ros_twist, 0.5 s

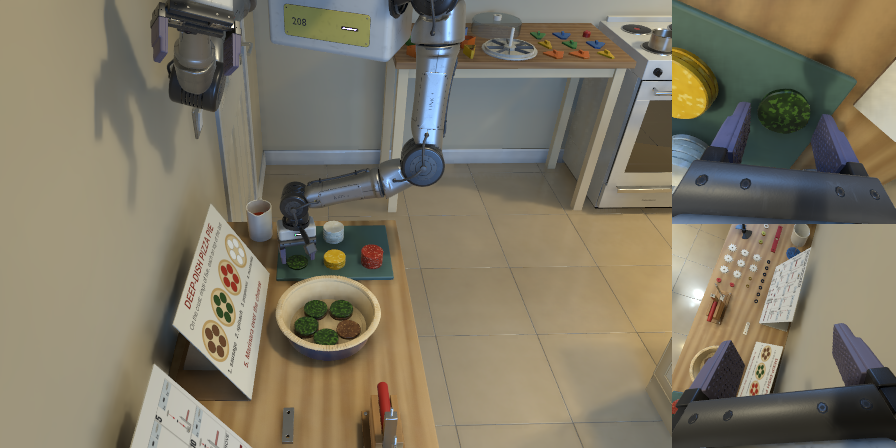R 609 22 727, 64 31 -70, 69 -63 35, 94. L 221 -26 44, 0 0 -100, 58 -81 0, 65. Base. Camera 1296 525 1044, -74 -30 -60, -39 92 1

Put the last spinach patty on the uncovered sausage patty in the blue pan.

right_twist: {linear: {x: 0.000, y: 0.000, z: 0.000}, angular: {x: 0.00, y: 0.00, z: 0.00}}
right_gripper: {position: 0.094}
left_twist: {linear: {x: 0.000, y: -0.001, z: -0.033}, angular: {x: 0.00, y: 0.00, z: 0.00}}
left_gripper: {position: 0.059}
cmd_vel: {linear: {x: 0.000, y: 0.000}, angular: {z: 0.000}}
